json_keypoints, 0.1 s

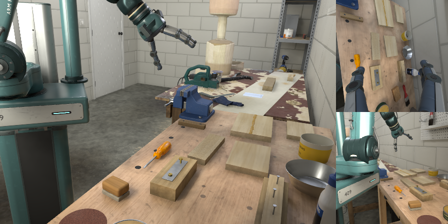R 197 420 328, 14 66 -73, 62 52 59, 106, tips 0 -63 122, 10 62 123, -10 62 123. Camera 890 146 417, -88 33 -33, 34 94 3
{"arm": {"points": [179.4, 340.3, 415.6, 157.6, 387.3, 290.4, 235.8, 452.4, 364.6], "thumb": [0.0, -63.4, 122.3], "index": [9.7, 62.4, 123.3], "middle": [-9.7, 62.4, 123.3]}}

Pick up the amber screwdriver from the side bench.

{"arm": {"points": [180.5, 357.2, 398.8, 177.7, 384.5, 266.1, 226.7, 471.5, 342.6]}}
